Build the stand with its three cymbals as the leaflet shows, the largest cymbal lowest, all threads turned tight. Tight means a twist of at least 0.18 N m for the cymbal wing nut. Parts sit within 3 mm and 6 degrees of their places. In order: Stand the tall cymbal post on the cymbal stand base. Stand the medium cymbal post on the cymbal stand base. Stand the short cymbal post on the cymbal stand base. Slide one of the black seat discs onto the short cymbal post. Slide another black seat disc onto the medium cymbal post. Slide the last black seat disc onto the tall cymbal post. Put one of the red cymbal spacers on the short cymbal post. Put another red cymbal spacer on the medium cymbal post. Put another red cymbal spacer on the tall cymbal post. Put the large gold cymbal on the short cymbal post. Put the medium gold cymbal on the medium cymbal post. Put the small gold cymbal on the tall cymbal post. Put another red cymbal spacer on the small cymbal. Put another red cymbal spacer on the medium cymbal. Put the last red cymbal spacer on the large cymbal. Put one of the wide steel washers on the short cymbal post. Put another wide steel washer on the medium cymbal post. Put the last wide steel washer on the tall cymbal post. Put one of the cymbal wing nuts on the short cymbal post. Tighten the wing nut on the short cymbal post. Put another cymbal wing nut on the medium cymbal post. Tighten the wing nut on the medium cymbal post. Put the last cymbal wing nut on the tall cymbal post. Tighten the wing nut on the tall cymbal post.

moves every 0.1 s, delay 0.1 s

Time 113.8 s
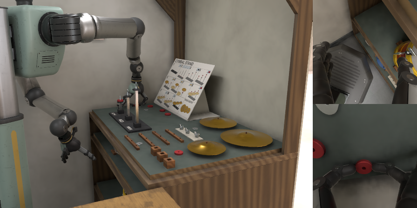C514 R465609680494599511405498468027t500475628i523600632m500520630r477597634e472499607 L403652591519583552597494475126t500576645i523426647m500426647r477426647e343583621

R500500500i500494505r500495503
Rt500503499i500495504m500496499r500495503
R500499500t500504499m500495498
R500495500i500494505m500494498r500493504
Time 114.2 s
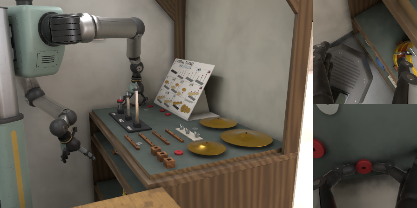C514 R465609680494599511405498468027t500475629i523598633m500520631r477592637e472499607 L403652591519583552597494475126t500576645i523426647m500426647r477426647e344583621

R500489500r500493504
R499480499i500496503r500494504
R497472498t500503499i500499501m500496499r500498501
R493465496t500502499i500501499m500497499r500502499
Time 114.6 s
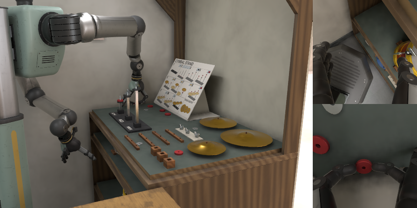C514 R466603680495599511405498468026t500475629i523593638m500520631r477585642e474494605 L403652591519583552597494475126t500576645i523426647m500426647r477426647e344583621

R489460492500501500500i500502498r500504498
R486456488500502500500r500505497
R483455486500503500500i500504497
R482455485500503500500
